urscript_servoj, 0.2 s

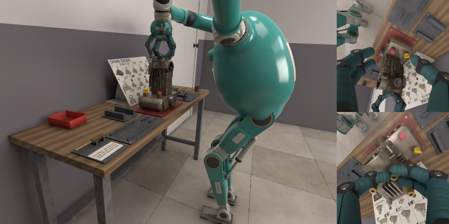R joints 126 20 -75 83 103 -91 37, 408 134 975, 0 0 -100, 60 80 0, 3, tips 0 -11 130, 12 4 128, -12 14 132. L joints 93 125 -61 135 123 -72 -121, 327 326 1003, 11 -24 -97, 91 42 0, 63, tips 0 41 145, 12 -39 147, -12 -39 147. Torso joints 417. Base. Camera -89 1158 1063, 38 -86 -33, -91 -42 4
servoj([2.1925, 0.3483, -1.3160, 1.4518, 1.7994, -1.5817, 0.6482]) # right
rq_move(248) # right
set_thumb([0.000, -0.011, 0.130]) # right
set_index([0.012, 0.004, 0.128]) # right
set_middle([-0.012, 0.014, 0.132]) # right
servoj([1.6313, 2.1782, -1.0634, 2.3648, 2.1435, -1.2561, -2.1040]) # left
rq_move(128) # left
set_thumb([0.000, 0.041, 0.145]) # left
set_index([0.012, -0.039, 0.147]) # left
set_middle([-0.012, -0.039, 0.147]) # left
set_torso([0.417])
set_base([0.000, 0.000, 0.0000])

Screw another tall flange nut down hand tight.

servoj([2.2232, 0.3500, -1.3581, 1.4367, 1.8356, -1.5468, 1.1534]) # right
rq_move(255) # right
set_thumb([0.000, -0.005, 0.126]) # right
set_middle([-0.012, 0.005, 0.128]) # right
servoj([1.6310, 2.1770, -1.0632, 2.3645, 2.1431, -1.2563, -2.1032]) # left
rq_move(127) # left
set_index([0.012, -0.040, 0.147]) # left
